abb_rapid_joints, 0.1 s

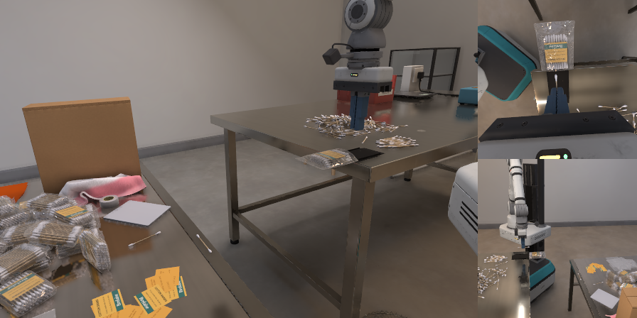R joints -53 21 122 0 37 96, 320 345 695, 0 1 -100, 69 72 0, 1. Torso joints 261. Camera -372 421 838, 91 26 -31, 26 -96 -4
MoveAbsJ [-52.9,21.0,122.0,0.4,36.7,96.4], vmax, fine, tool0;
g_MoveTo 0.7;
Set_torso [260.9];

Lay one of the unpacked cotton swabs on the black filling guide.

MoveAbsJ [-50.3,22.3,123.6,-0.3,33.9,94.3], vmax, fine, tool0;
g_MoveTo 0.3;
